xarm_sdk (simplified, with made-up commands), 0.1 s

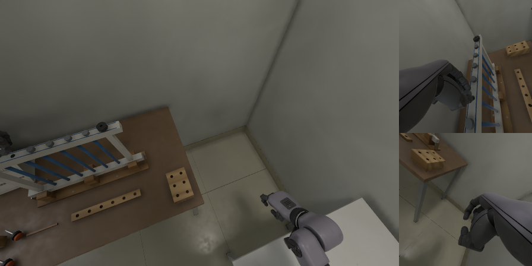R 288 -291 106, 0 0 -100, 94 35 0, 7, tips 16 31 108, 22 62 110, 5 44 74, -11 40 66, -27 38 59. L 499 544 384, 1 -1 -100, -70 71 -1, 10, tips 15 -33 124, 21 -58 125, 5 -59 125, -12 -43 56, -28 -41 51. Base. Head -6 60. Camera 226 -7 854, 50 -6 -87, -11 -99 0
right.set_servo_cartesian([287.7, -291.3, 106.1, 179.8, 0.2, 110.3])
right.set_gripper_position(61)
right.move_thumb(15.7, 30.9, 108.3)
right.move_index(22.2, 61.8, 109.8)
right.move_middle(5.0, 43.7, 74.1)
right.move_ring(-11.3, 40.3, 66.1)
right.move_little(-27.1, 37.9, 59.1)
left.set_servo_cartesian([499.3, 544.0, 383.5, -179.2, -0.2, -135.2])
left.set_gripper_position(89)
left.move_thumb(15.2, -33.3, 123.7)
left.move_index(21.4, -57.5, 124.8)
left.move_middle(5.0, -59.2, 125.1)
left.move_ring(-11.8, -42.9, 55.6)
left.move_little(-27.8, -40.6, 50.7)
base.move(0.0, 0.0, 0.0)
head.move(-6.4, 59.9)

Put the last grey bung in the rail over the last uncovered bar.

right.set_servo_cartesian([287.8, -291.5, 106.4, 179.8, 0.1, 110.3])
right.move_thumb(15.8, 30.9, 108.3)
right.move_index(21.7, 61.2, 109.8)
right.move_middle(5.0, 43.9, 73.5)
right.move_ring(-11.5, 40.3, 66.2)
right.move_little(-27.3, 37.8, 58.6)
left.set_servo_cartesian([500.5, 547.2, 378.9, -179.7, 0.2, -135.2])
left.set_gripper_position(0)
left.move_thumb(17.4, -58.3, 113.3)
left.move_index(20.4, -45.9, 120.4)
left.move_middle(5.0, -43.7, 117.2)
left.move_ring(-11.6, -42.1, 56.3)
left.move_little(-27.5, -39.9, 51.4)
